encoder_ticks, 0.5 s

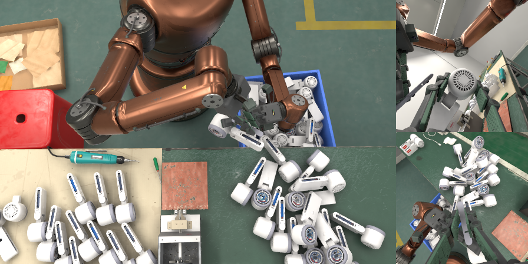R joints 117 87 -59 104 -80 90 34, 629 -235 277, 50 12 -86, 25 -97 0, 15. L joints 65 -4 -18 69 -63 73 -145, 552 -262 194, -44 -85 29, -39 -11 -91, 59. Torso joints 136. Camera 759 -573 1293, -21 21 -96, 71 70 -1
3380,3035,1373,3235,1136,3074,2436,15,2786,2004,1842,2832,1332,2882,396,59,136

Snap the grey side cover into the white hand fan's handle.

3329,3048,1364,3240,1116,3023,2410,11,2787,2004,1842,2832,1332,2883,395,50,136
